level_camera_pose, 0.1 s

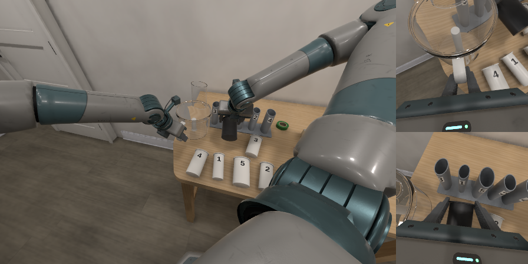R 155 450 561, 6 84 54, 99 3 -16, 75. L -71 476 473, 28 87 41, 83 0 -55, 22. Camera 551, 0 68 73, 100 0 0
R539613390506584554599503484075 L482619368528587541583500445022

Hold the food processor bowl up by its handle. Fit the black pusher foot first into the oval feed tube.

R538604391492579560599513496066 L481617368530586542581500441000
